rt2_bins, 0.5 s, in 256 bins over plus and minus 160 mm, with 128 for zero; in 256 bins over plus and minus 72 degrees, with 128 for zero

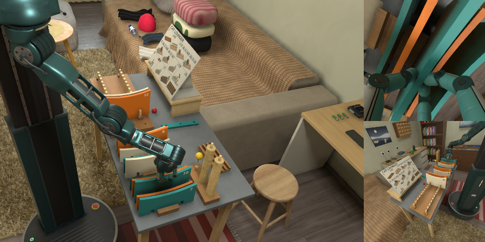R 356 341 902, 0 0 -100, 96 -27 0, 5, tips 0 -19 153, 6 4 148, -6 3 152. Base. Camera 1008 -231 2014, -54 52 -66, 61 78 11

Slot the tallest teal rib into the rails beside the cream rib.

0 128 128 137 128 128 128 246 128 129 127 129 127 128 127 127 128 128 128 128
